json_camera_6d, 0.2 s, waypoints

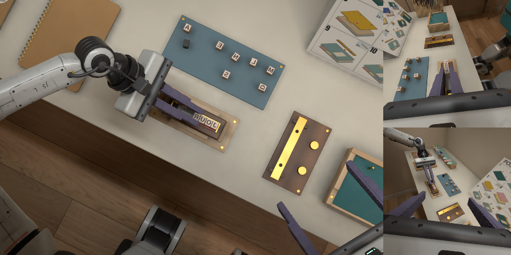R 218 107 1047, -42 -64 65, 86 -51 5, 128. L 5 -25 1244, 69 39 61, -44 89 -8, 14. Base. Camera 1303, 0 -8 -100
{"right": {"position": [0.218, 0.107, 1.047], "rotation": [-0.294, -0.578, -0.761, 0.860, -0.508, 0.053], "gripper": 0.128}, "left": {"position": [0.005, -0.025, 1.244], "rotation": [0.577, 0.218, -0.787, -0.442, 0.894, -0.076], "gripper": 0.014}, "base": [0.000, 0.000, 0.000]}

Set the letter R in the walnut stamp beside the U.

{"right": {"position": [0.218, 0.107, 1.047], "rotation": [-0.295, -0.578, -0.761, 0.860, -0.508, 0.053], "gripper": 0.128}, "left": {"position": [0.006, -0.026, 1.246], "rotation": [0.578, 0.217, -0.787, -0.441, 0.894, -0.077], "gripper": 0.011}, "base": [0.000, 0.000, 0.000]}
